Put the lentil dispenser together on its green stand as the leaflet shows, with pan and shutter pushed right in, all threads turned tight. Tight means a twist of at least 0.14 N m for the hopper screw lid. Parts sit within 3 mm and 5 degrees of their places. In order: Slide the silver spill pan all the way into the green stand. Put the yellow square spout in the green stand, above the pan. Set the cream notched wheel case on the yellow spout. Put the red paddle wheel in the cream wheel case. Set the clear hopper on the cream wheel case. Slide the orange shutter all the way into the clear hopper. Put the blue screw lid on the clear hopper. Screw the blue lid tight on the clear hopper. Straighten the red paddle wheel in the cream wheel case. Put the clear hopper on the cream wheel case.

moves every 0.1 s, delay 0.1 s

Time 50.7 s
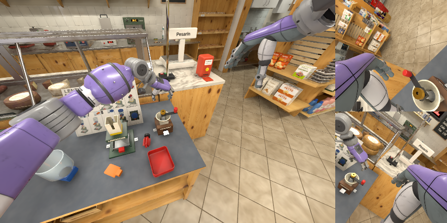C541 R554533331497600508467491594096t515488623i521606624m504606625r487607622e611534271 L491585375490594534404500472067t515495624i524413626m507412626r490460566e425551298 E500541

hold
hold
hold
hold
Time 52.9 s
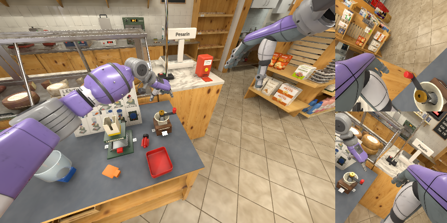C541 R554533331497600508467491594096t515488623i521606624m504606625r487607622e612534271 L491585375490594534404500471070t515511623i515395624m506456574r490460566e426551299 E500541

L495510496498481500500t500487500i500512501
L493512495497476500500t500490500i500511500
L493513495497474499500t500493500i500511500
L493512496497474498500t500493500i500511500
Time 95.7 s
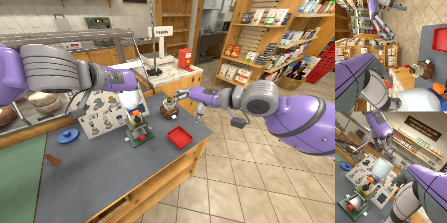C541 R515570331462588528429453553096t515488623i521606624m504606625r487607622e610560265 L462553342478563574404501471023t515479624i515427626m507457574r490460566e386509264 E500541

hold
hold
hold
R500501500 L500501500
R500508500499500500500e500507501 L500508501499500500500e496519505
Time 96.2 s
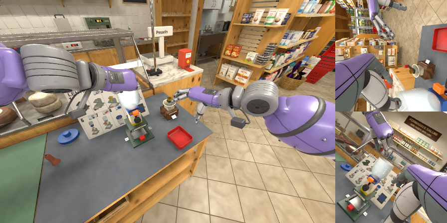C541 R515570331462588528429453553096t515488623i521606624m504606625r487607622e610560265 L462553342478563574404501471023t515479624i515427626m507457574r490460566e386509264 E500541

R500518501e500518503 L501518501e493542509
R499525501499500500500e501527504 L499527501499500500500e492556511
R500525500e501529504 L499525501500500500500e493556509
R501524499500500500500e501529503 L500524500e496552508
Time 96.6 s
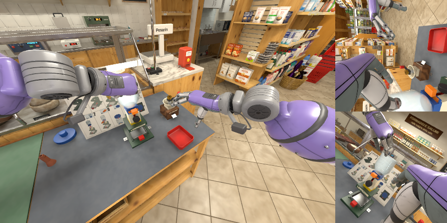C541 R515572328462589526429454554096t515488623i521606624m504606625r487607622e610560262 L462556339478564573404501471023t515479624i515427626m507457574r490460566e384517263 E500541

R500521499e501527504 L500521499e497545507
R500518500e501525504 L500518499e498541506
R500517500501500500500e501525504 L500517500501500500500e499541506
R500515500e500524504 L500514500e500540507
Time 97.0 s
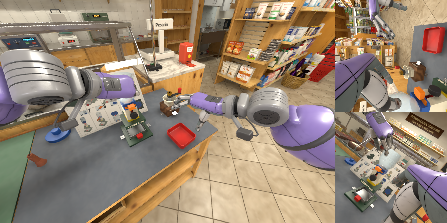C541 R515571323462589526429454554096t515488623i521606624m504606625r487607622e610561259 L462554334478564573404501471023t515479624i515427626m507457574r490460566e382527262 E500541

R500510500501500500500e500521506 L500510499501500500500e502538508
Re500511504 L500503499e502528506
R500499500 L500498500501500500500e502512503
hold
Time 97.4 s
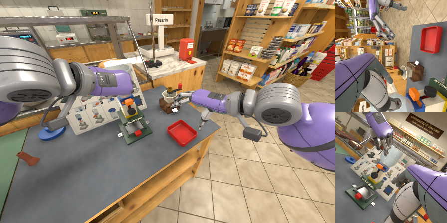C541 R515566321462588528429453553096t515488623i521606624m504606625r487607622e610562258 L462549331478563574404501471023t515479624i515427626m507457574r490460566e383535262 E500541

R500502500500500500500
hold
hold
Lt500503501i500495501m499500504
Lt499513502i502484502m498495522
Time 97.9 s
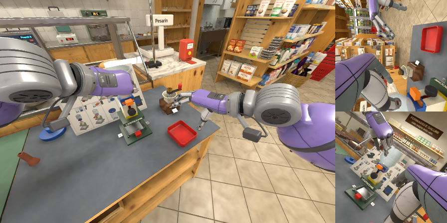C541 R515567321462588528429453553096t515488623i521606624m504606625r487607622e610562258 L462550331478563574404501471023t515479624i515427626m507457574r490460566e383536262 E500541

Lt500524501i504477501m497472544
Lt500528498i506475498m500448545
Lt500521497i503482497m502447529
Lt500511497i505490497m501462508
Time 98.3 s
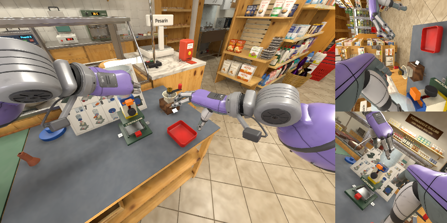C541 R515567321462588528429453553096t515488623i521606624m504606625r487607622e610562258 L462550331478563574404501471078t515505625i520401626m505422622r490460566e383536262 E500541

Li503496499m501481501
Lm500491500
hold
hold
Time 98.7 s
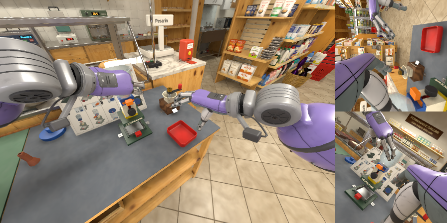C541 R515567321462588528429453553096t515488623i521606624m504606625r487607622e610562258 L462550331478563574404501471096t515512623i524395625m506394626r490460566e383536262 E500541

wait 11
L490497496498494499500t500496501i500501500m500501499
L477493492495488498500t500488501i500507501m500507499
L465489489493483497500t500483502i500512501m500512500
L457488487492479496500t500486500i500514500m500513500
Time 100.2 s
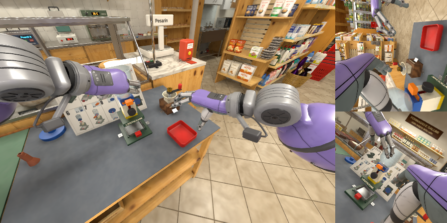C541 R515567321462588528429453553096t515488623i521606624m504606625r487607622e610562258 L457549330473566570407501463096t515508624i523397625m506395625r490460566e382534260 E500541

L452487488491476495500t500488500i500512500m500513500
L451490490491476494500t500489500i500511500m500512500
L449492492492476493500t500493500i500511500m500512500
L450494493493476492500t500494500i500505500m500506500
